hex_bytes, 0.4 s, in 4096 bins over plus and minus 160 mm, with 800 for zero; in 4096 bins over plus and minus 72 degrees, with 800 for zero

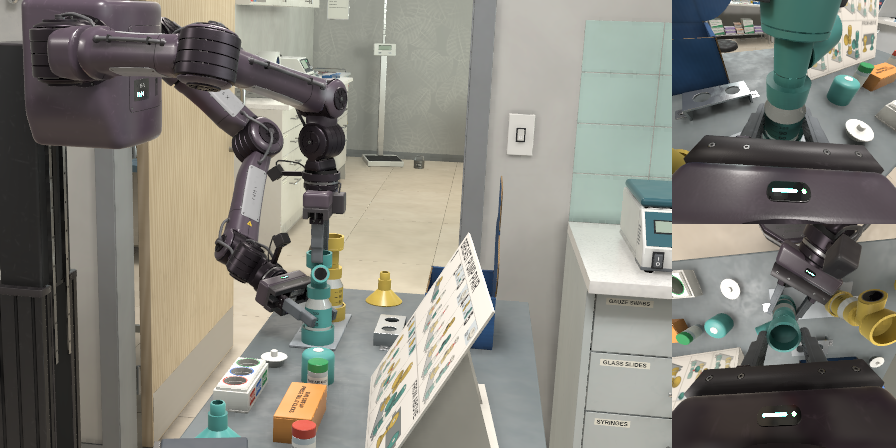R -17 434 1684, 1 100 0, 15 0 99, 47. L -13 556 1681, 72 31 -62, -66 0 -75, 49. Base. Camera 1471, 1 22 98, 100 -3 0

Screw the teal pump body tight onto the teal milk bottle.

8008008008038028046BE8008008008008008009C1800800800
